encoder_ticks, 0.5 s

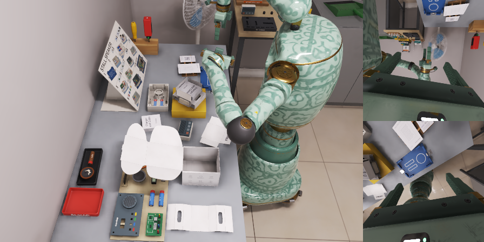R joints 119 38 -89 112 -110 118 -145, 426 -141 273, 0 0 -100, 0 -100 0, 110. L joints 103 80 -80 138 -57 46 -57, 358 127 329, 14 -90 -40, 99 9 14, 110. Torso joints 294. Base. Camera 109 1208 1126, 24 -62 -75, -93 -37 1
3400,2476,1032,3320,792,3392,403,110,3223,2960,1140,3620,1395,2570,1399,110,294,0,0,2048

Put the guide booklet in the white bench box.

3368,2468,1018,3321,759,3339,386,91,3222,2960,1140,3619,1396,2569,1398,110,294,0,0,2048
